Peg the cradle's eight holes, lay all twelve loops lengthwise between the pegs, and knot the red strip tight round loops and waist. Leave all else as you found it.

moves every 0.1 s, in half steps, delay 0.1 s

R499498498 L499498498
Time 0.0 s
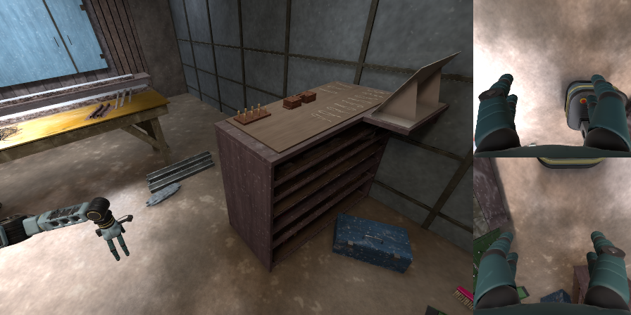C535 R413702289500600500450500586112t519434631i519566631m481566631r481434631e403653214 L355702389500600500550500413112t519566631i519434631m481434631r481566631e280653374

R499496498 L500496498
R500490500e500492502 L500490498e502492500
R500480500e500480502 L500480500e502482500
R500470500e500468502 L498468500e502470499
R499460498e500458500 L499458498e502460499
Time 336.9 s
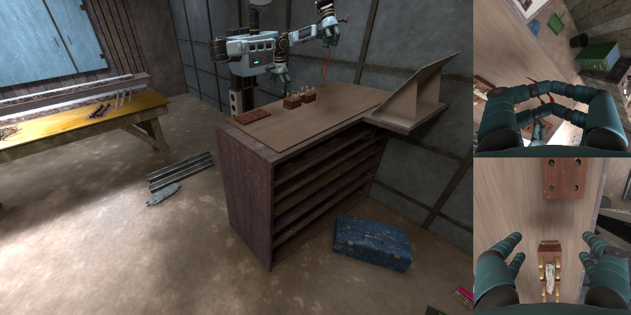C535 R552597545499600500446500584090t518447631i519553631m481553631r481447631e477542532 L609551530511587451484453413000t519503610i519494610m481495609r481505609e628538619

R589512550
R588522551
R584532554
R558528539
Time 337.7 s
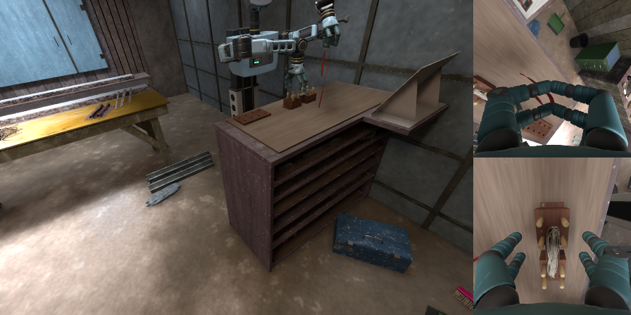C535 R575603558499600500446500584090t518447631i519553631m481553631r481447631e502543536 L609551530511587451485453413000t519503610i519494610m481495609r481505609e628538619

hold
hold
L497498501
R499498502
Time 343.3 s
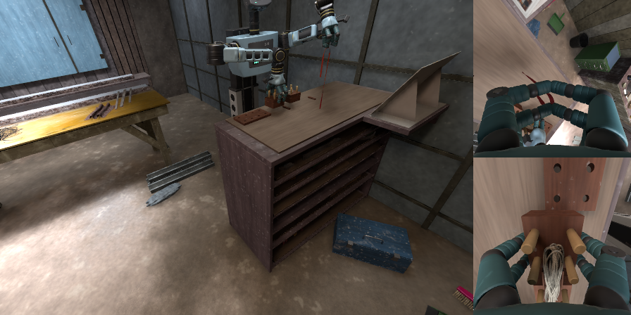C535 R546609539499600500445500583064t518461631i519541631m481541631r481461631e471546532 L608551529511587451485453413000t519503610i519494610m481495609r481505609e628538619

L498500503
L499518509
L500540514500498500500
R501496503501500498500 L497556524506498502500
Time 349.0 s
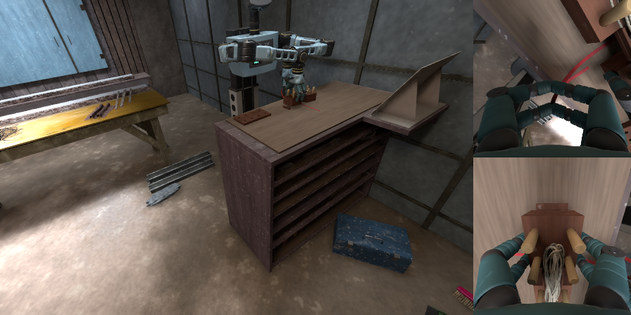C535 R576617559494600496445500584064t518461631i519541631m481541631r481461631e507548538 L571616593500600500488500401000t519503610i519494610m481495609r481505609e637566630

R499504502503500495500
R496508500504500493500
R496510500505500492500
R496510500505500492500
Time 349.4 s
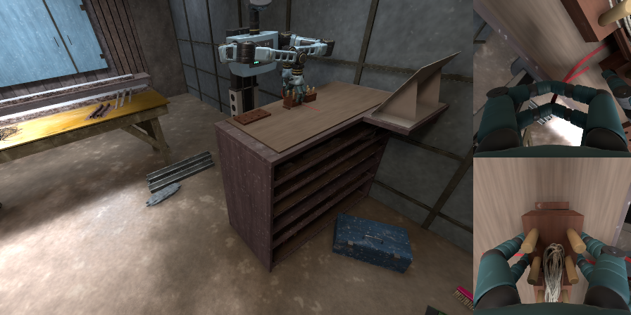C535 R576619559497600498445500584064t518461631i519541631m481541631r481461631e506549537 L571616592500600500488500401000t519503610i519494610m481495609r481505609e637566630

R496506502
hold
hold
hold
hold
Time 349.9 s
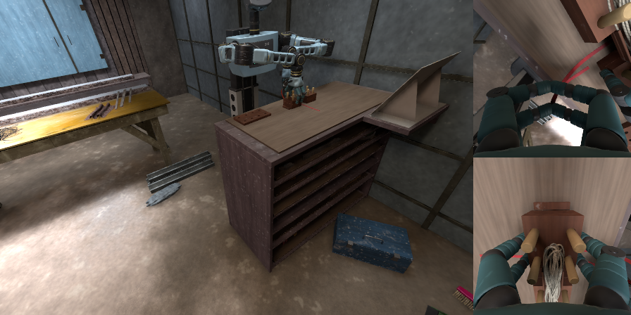C535 R576620559500600500445500584064t518461631i519541631m481541631r481461631e504550536 L571616593500600500488500401000t519503610i519494610m481495609r481505609e637566630

R499500502t500528494i500455486m500456486r500544485
Rt500513499i500479498m500479498r500521497
Rt500499500i500501500m500501500r500499500
Rt500498500i500503500m500503500r500497500
Rt500496500i500504500m500504500r500496500
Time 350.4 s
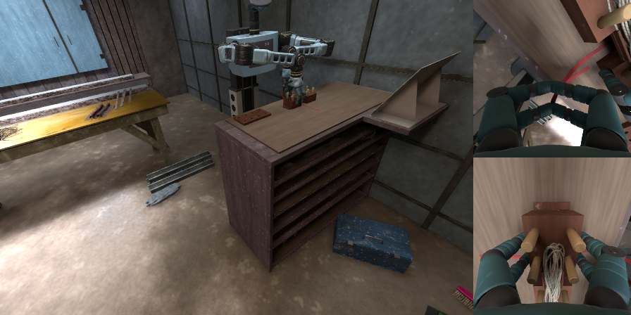C535 R576620559500600501445500584068t518459631i519543631m481543631r481459631e504550536 L571616592500600500488500401000t519503610i519494610m481495609r481505609e637566630

Rt500488500i500511500m500511500r500489500
Rt500488500
Rt500493500i500506500m500506500
Ri500501500r500497500
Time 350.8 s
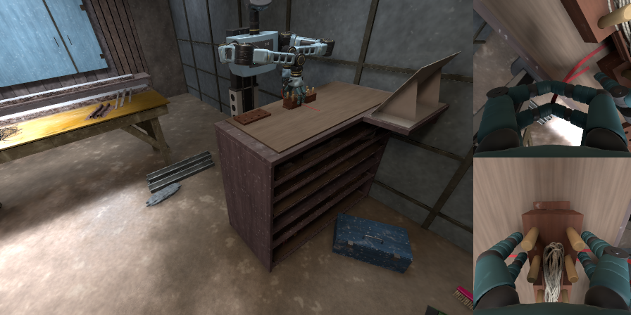C535 R576620559500600500445500584089t518448631i519552631m481552632r481449631e504550536 L571616593500600500488500401000t519503610i519494610m481495609r481505609e637566630

hold
R497498501
R497482501
R497460501
R497442501
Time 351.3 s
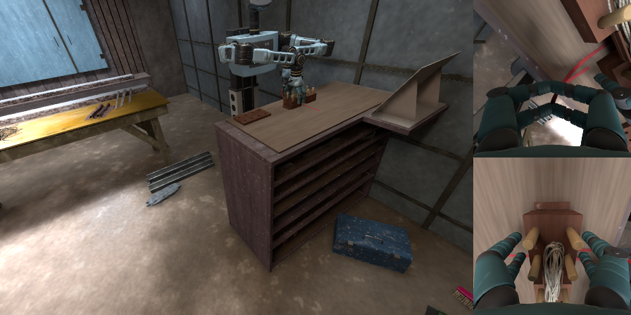C535 R576619559500600500445500584089t518447631i519553631m481553632r481448631e504550536 L571616593500600500488500401000t519503610i519494610m481495609r481505609e637566630

R497436501
R497434501
R497434501
R493444474
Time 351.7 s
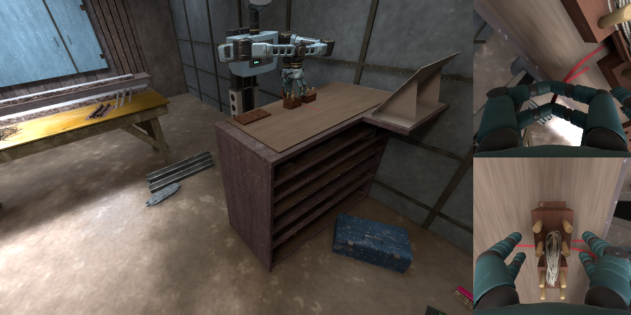C535 R575608559500600500445500584089t518447631i519553631m481553632r481448631e503545536 L571616593500600500488500401000t519503610i519494610m481495609r481505609e637566630

R487458439t500498500i500502500m500502500r500497500
R480474409500498500500t500488501i500514500m500514500r500486500
R478484396499496497500i500513500
R479494399502486494500t500491499
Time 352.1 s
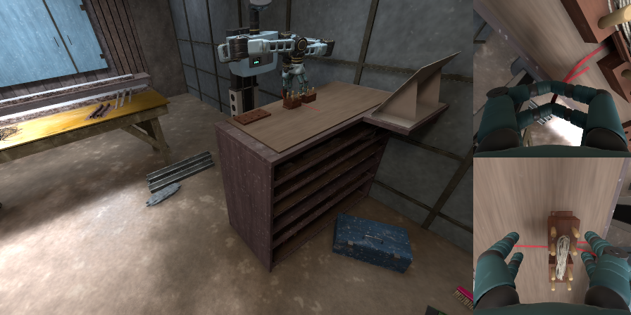C535 R573601548500600501445500583104t518440632i519560632m481560632r481440632e499543535 L571616593500600500488500401000t519503610i519494610m481495609r481505609e637566630

R484502407503474488500t500497499m500503499
R485508412504464483500
R486512415506460480500
R488516414506460480500
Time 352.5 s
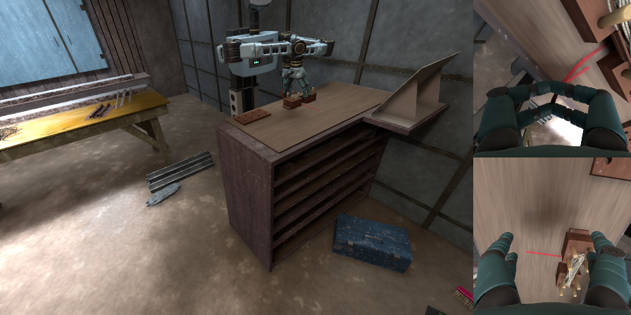C535 R571601531507600504432502574112t518434631i519566631m481566631r481434631e491546532 L571616593500600500488500401000t519503610i519494610m481495609r481505609e637566630

R488516414506460480500
R490516415504460479500
R489516417504460479500
R491512435504470483500
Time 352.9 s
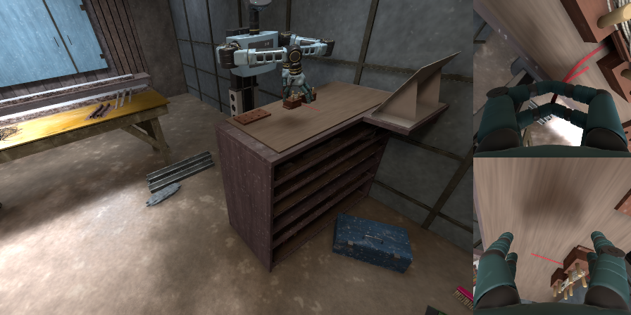C535 R569604516518598511417509555112t518434631i519566631m481566631r481434631e486551531 L571616592500600500488500401000t519503610i519494610m481495609r481505609e637566630

R494506465501482491500
R498502489
hold
hold
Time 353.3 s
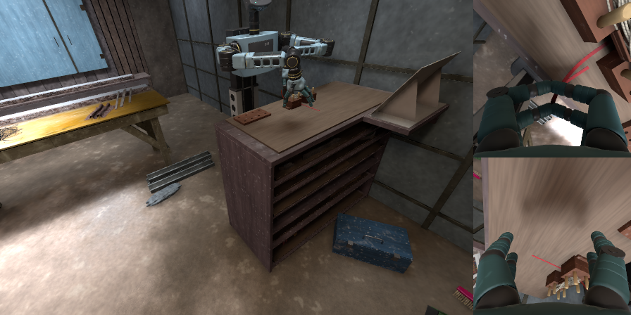C535 R568606509522597515412513546112t518434631i519566631m481566631r481434631e485554531 L571616592500600500488500401000t519503610i519494610m481495609r481505609e637566630

hold
hold
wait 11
L505478489
L511456476
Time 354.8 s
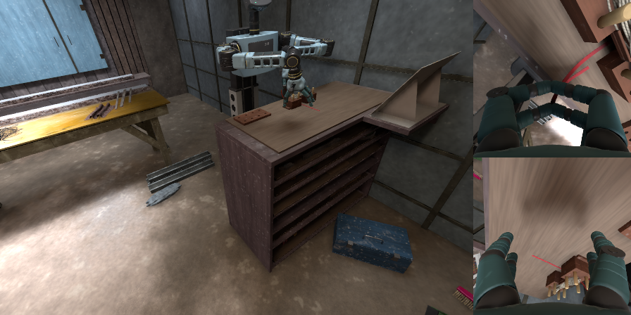C535 R568606509522597514412513546112t518434631i519566631m481566631r481434631e485554531 L571616592500600500488500401000t519503610i519494610m481495609r481505609e637566630

L514438466
L515436465
L516438463
L519440460
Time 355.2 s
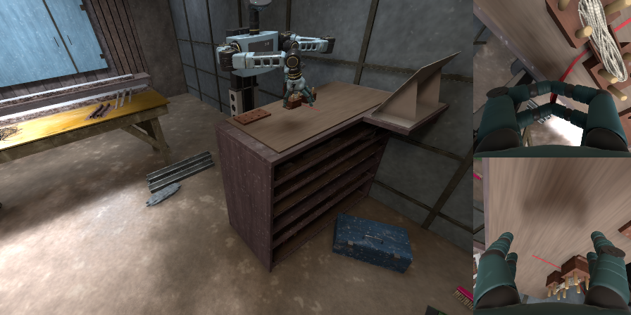C535 R568606509522597514412513546112t518434631i519566631m481566631r481434631e485554531 L573607587500600500488500401000t519503610i519494610m481495609r481505609e637562628

L521442459
Re504504500 L524444458e493466488
Re503498499 L526446460e493458493
L528450461e497452498
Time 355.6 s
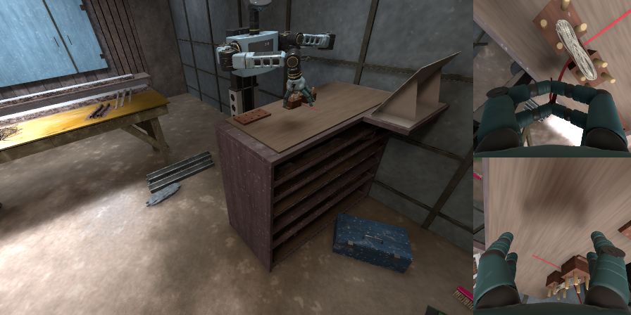C535 R568606509522597514412513546112t518434631i519566631m481566631r481434631e485554531 L577597580500600500488500401000t519503610i519494610m481495609r481505609e636557626

L531456463e497460501
L533460467
L535462468
L533464471e497476501
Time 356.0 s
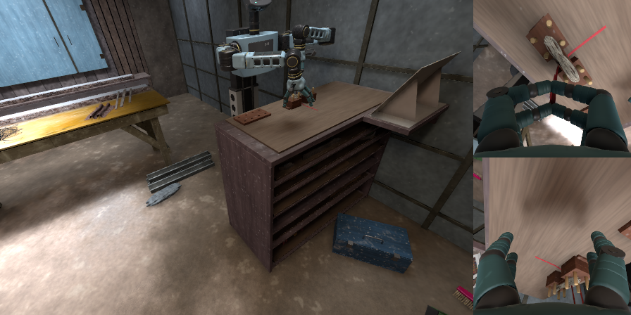C535 R568606509522597514412513546112t518434631i519566631m481566631r481434631e485553531 L582589573500600500488500401000t519503610i519494610m481495609r481505609e635549626

L522476481e497478501
hold
L503496499
hold
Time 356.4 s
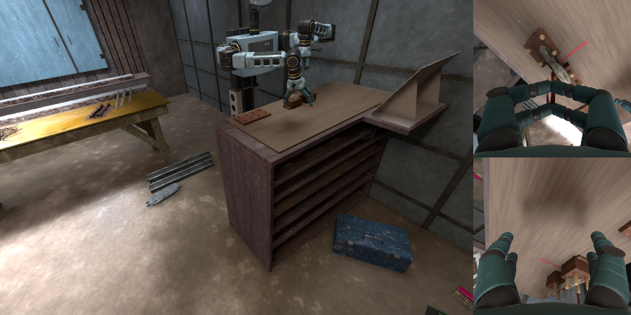C535 R568606509522597514412513546112t518434631i519566631m481566631r481434631e485553531 L587585569500600500488500401000t519503610i519494610m481495609r481505609e635546626

hold
L499500502
hold
hold
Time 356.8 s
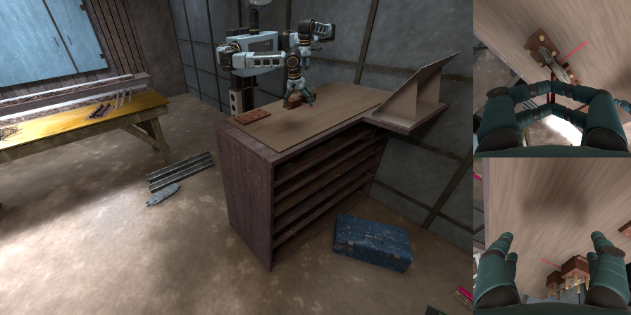C535 R568606509522597514412513546112t518434631i519566631m481566631r481434631e485553531 L587584569500600500488500401000t519503610i519494610m481495609r481505609e635546626

hold
L502484501
L504468498e496480500
L505456496e492462502
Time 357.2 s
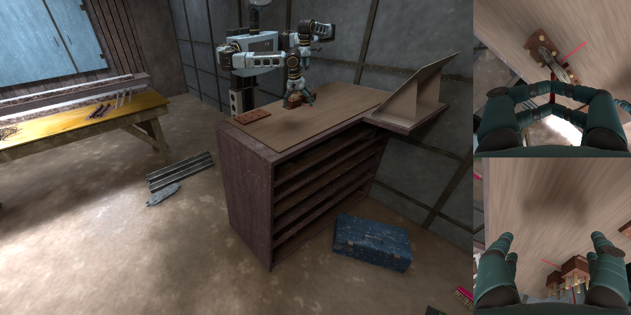C535 R568606509522597514412513546112t518434631i519566631m481566631r481434631e485553531 L587584568500600500488500401000t519503610i519494610m481495609r481505609e635546626

L505454496e490460501
L505452496e489458502
L506456494e489460502
L504470498e492470505
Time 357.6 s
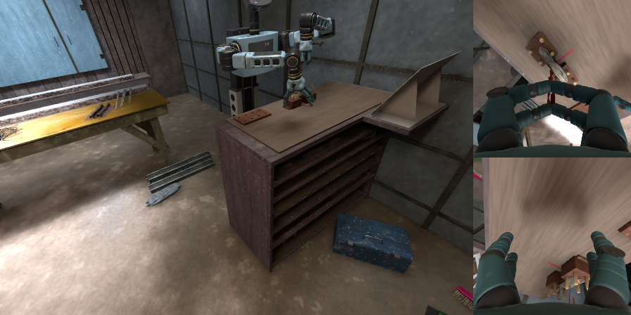C535 R568606509522597514412513546112t518434631i519566631m481566631r481434631e485553531 L588576567500600500488500401000t519503610i519494610m481495609r481505609e633539626

L502484501
hold
hold
hold
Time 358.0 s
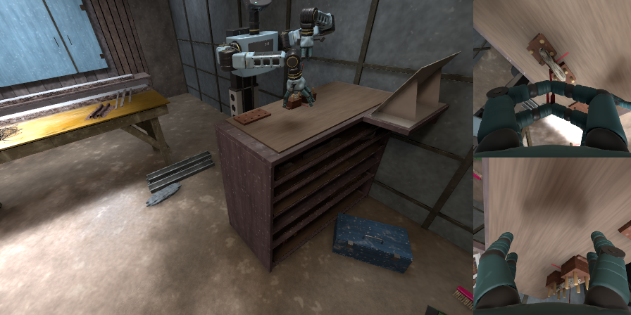C535 R568606509522597514412513546112t518434631i519566631m481566631r481434631e485553531 L588572567500600500488500401000t519503610i519494610m481495609r481505609e632535627

hold
hold
hold
hold
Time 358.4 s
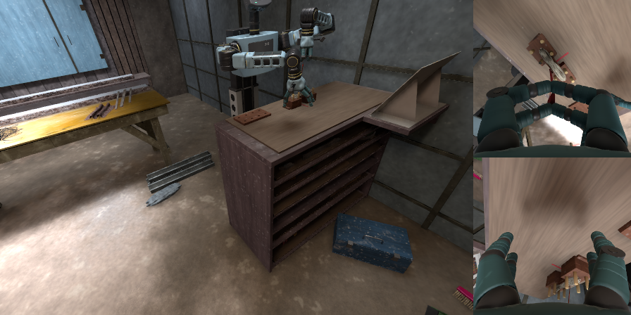C535 R568606509522597514412513546112t518434631i519566631m481566631r481434631e485553531 L588572567500600500488500401000t519503610i519494610m481495609r481505609e632535627

hold
hold
hold
hold
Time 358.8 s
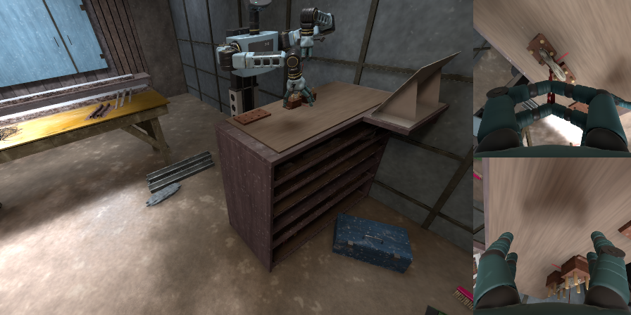C535 R568606509522597514412513546112t518434631i519566631m481566631r481434631e485553531 L588572567500600500488500401000t519503610i519494610m481495609r481505609e632535627

hold
hold
Rt500501500i500499500m500499500r500502500 L503500499500498500500
Rt500513500i500488500m500488500r500512500 L513508487500486500500
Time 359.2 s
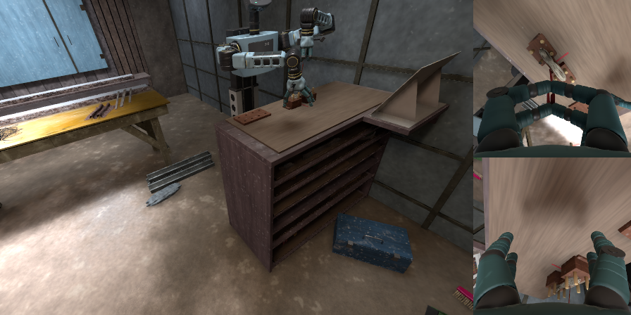C535 R568606509522597514412513546112t518434631i519566631m481566631r481434631e485553531 L588572567500600500488500401000t519503610i519494610m481495609r481505609e632535627

Rm500488500r500512500 L526514474500472500500
Rt500511500i500489500m500489500r500511500 L537520464500462500500
Rt500511499i500490499m500489499r500510499 L541522462500458500500
Rt500512494i500489499m500489498r500511499 L540526466498458499500
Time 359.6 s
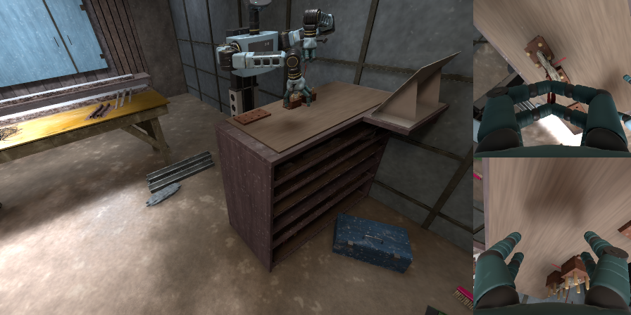C535 R568606509522597514412513546091t518447631i519555632m481554631r481445632e485553531 L592574563500600500501500400000t519503610i519494610m481495609r481505609e632536626

Rt500512489i500489494m500489493r500511494 L542528472498456499500
Rt500517483i500487487m500486486r500513487 L541534484498456499500
Rt500514486i500484483m500484483r500517483 L543538492498454499500
Rt500509490i500486485m500487486r500514485 L543542499498452499500
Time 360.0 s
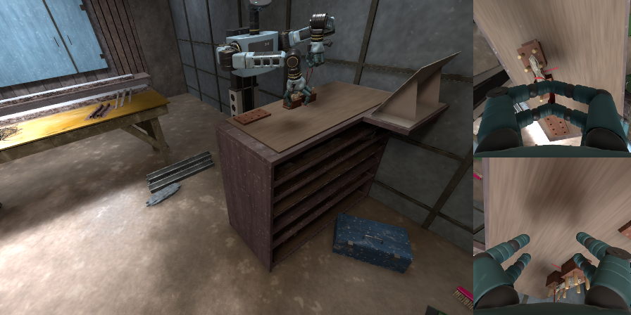C535 R568606509522597514412513546060t519464620i519541626m481540625r481459626e485553531 L599580557500600500528500404000t519503610i519494610m481495609r481505609e632538625

Rt500503496i500491490m500494493r500509490 L543544504500452500500
Rm500497496 L542542505500452500500
Rt500502499i500499499m500498499r500501499 L542542505500454500500
Rt500505498i500493498m500492497r500507498 L539536506500458500500
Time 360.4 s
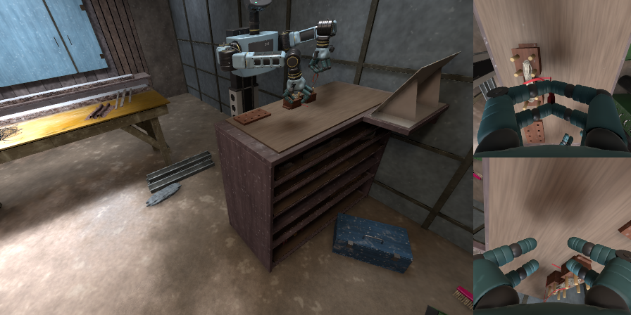C535 R568606509522597514412513546038t519473611i519527612m481528612r481473612e485553531 L607587557500600500554500416000t519503610i519494610m481495609r481505609e635541628

Rt500499500i500500499m500499499r500500499 L537532509501464498500
Rt500498500 L536526511499470497500
Rt500497501 L533524512498476499500
L532522513500478500500
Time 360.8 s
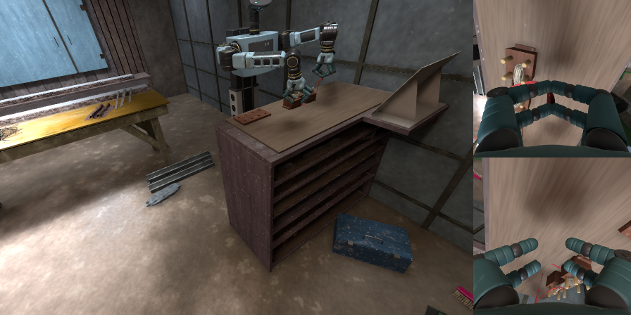C535 R568606509522597514412513546035t519474610i519525611m481525611r481475611e485553531 L614593558500600500572500431000t519503610i519494610m481495609r481505609e637544631

L533522516500478500500
L533520516500476500500
L531520515500478500500
L520512510500484500500
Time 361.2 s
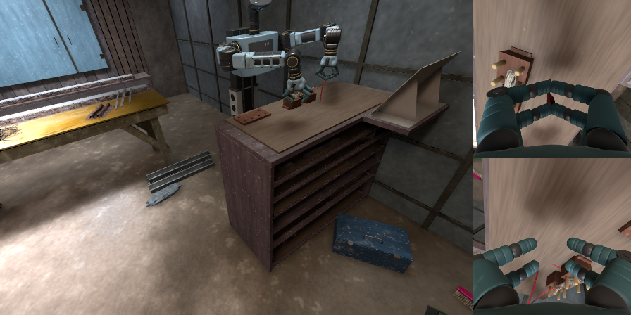C535 R568606509522597514412513546037t519474611i519526610m481526611r481474610e485553531 L620598560500600500581500442000t519503610i519494610m481495609r481505609e639546634

L510506506
hold
hold
hold
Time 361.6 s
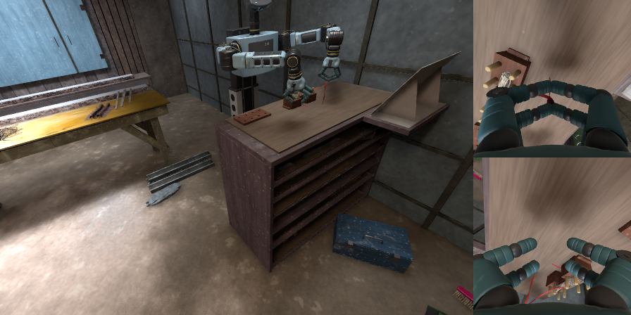C535 R569606509522597514412513546037t519474611i519526610m481526611r481474610e485553531 L623599561499600500585500447000t519503610i519494610m481495609r481505609e640547636

hold
hold
hold
hold
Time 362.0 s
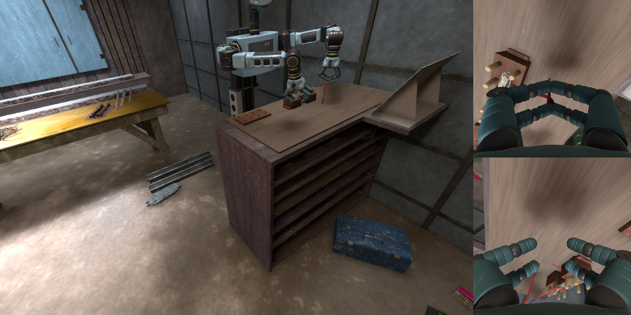C535 R569606509522597514412513546037t519474611i519526610m481526611r481474610e485553531 L623599561500600500585500447000t519503610i519494610m481495609r481505609e640547636

hold
hold
hold
hold
